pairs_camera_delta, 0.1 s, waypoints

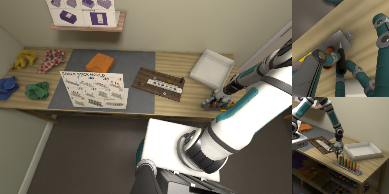R 492 28 851, -1 44 90, 5 -90 44, 13, tips 0 -14 146, 89 -29 145, 10 13 146, -8 11 146, -89 -29 145. Base. Head 12 64. Camera 895, 0 -44 -90

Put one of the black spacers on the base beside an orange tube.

position x=+1 y=+20 z=+42 grip=-13 thumb thumb_x=+0 thumb_y=+6 thumb_z=-3 index index_x=+0 index_y=+0 index_z=+0 middle middle_x=-2 middle_y=-4 middle_z=-2 ring ring_x=+3 ring_y=-3 ring_z=-2 little little_x=+0 little_y=+0 little_z=+0 | base forward=+0 left=+0 turn_left=+0.0 | head pan=-0.9 tilt=-0.3
